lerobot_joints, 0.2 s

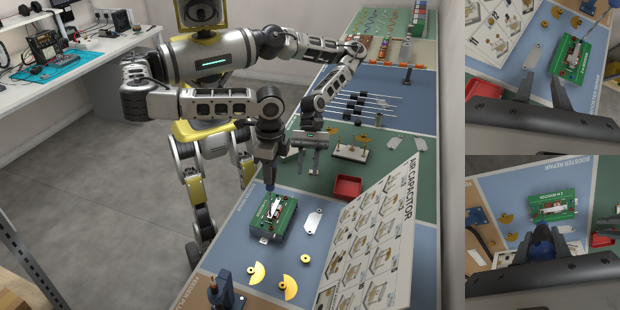R joints 98 9 -97 79 -81 86 22, 467 12 214, 0 1 -100, -72 69 0, 33. L joints 44 72 -73 134 -148 43 43, 397 172 112, 58 -40 -71, -57 -82 0, 32. Torso joints 443. Base. Camera 1045 -276 772, -76 25 -60, 37 93 -7
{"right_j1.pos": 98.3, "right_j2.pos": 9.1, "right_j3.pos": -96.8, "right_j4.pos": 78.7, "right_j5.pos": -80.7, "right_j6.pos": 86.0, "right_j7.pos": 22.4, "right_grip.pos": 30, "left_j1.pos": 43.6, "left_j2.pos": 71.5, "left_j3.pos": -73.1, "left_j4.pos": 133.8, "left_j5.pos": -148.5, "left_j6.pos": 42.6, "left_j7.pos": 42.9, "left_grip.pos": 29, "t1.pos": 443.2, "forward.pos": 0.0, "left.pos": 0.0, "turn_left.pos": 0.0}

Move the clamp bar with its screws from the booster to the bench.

{"right_j1.pos": 97.2, "right_j2.pos": 9.2, "right_j3.pos": -95.5, "right_j4.pos": 78.7, "right_j5.pos": -82.0, "right_j6.pos": 86.9, "right_j7.pos": -7.6, "right_grip.pos": 21, "left_j1.pos": 43.6, "left_j2.pos": 71.5, "left_j3.pos": -73.1, "left_j4.pos": 133.8, "left_j5.pos": -148.4, "left_j6.pos": 42.6, "left_j7.pos": 42.9, "left_grip.pos": 29, "t1.pos": 443.0, "forward.pos": 0.0, "left.pos": 0.0, "turn_left.pos": 0.0}
